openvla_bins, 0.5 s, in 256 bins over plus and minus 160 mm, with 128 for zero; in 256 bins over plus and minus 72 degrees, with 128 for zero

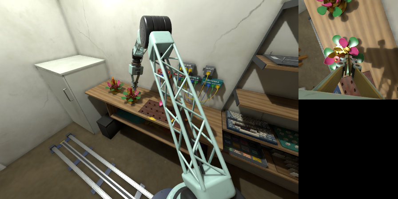R -157 -117 1058, -15 84 52, 84 -17 52, 2. Base. Head -20 37. Camera 682, 0 -80 -60

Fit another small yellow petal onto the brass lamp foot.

128 129 128 128 128 128 24 128 128 128 128 128
